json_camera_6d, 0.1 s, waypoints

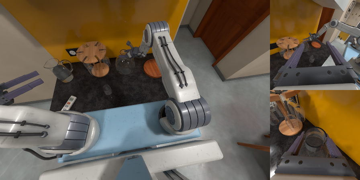R -109 -322 891, -67 -19 72, 59 -72 36, 67. L -373 -46 379, 68 -57 46, 72 41 -56, 80. Camera 1611, 0 -45 -89
{"right": {"position": [-0.109, -0.322, 0.891], "rotation": [-0.447, -0.671, -0.591, 0.595, -0.717, 0.364], "gripper": 0.067}, "left": {"position": [-0.373, -0.046, 0.379], "rotation": [-0.130, -0.719, -0.683, 0.720, 0.405, -0.563], "gripper": 0.080}}

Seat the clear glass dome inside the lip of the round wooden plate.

{"right": {"position": [-0.109, -0.326, 0.883], "rotation": [-0.451, -0.669, -0.590, 0.593, -0.719, 0.362], "gripper": 0.057}, "left": {"position": [-0.373, -0.046, 0.379], "rotation": [-0.130, -0.719, -0.683, 0.720, 0.405, -0.563], "gripper": 0.080}}
